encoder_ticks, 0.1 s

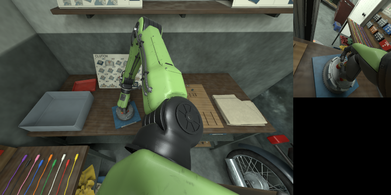R joints -63 123 99 35 41, 355 -341 93, 1 -2 -100, -2 100 -3, 4, tips 13 33 105, 24 60 108, 6 45 70, -10 42 62. Torso joints 796. Base. Head -66 52. Camera 81 -69 694, 25 -56 -79, -91 -41 0
1335,3447,3178,2441,2511,4,13,33,105,24,60,108,6,45,70,-10,42,62,796,0,0,2048,1297,2641

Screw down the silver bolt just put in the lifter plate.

1334,3447,3177,2442,2511,0,9,36,106,27,55,107,6,45,69,-10,42,62,796,0,0,2048,1297,2641
